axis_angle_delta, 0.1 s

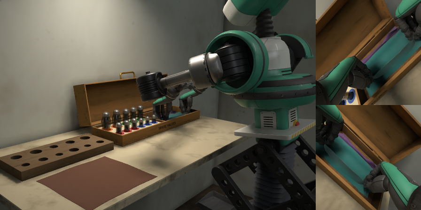R 562 -230 817, -1 2 -100, 96 27 -1, 0, tips 13 38 126, 20 50 126, 4 50 126, -13 47 122, -27 49 109. L 549 -40 819, 0 0 -100, -99 11 0, 0, tips 15 -38 125, 21 -52 126, 4 -49 126, -12 -47 122, -28 -49 110. Base. Camera -425 1064 1209, 66 -72 -21, -73 -68 2

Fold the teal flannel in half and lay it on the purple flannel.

right position: 1.0 0.0 1.4; rotation: -0.36 -0.90 0.24 0.1; thumb: 0.4 2.3 -0.8; index: -0.1 -1.3 -0.5; middle: 0.1 -0.5 -0.2; ring: 0.0 0.0 0.0; little: 0.0 0.0 0.0
left position: 1.0 0.2 1.3; thumb: 0.2 -2.0 -0.8; index: -0.1 1.2 -0.5; middle: 0.0 0.6 -0.3; ring: 0.0 0.0 0.0; little: 0.0 0.0 0.0
base: 0.0 0.0 0.0
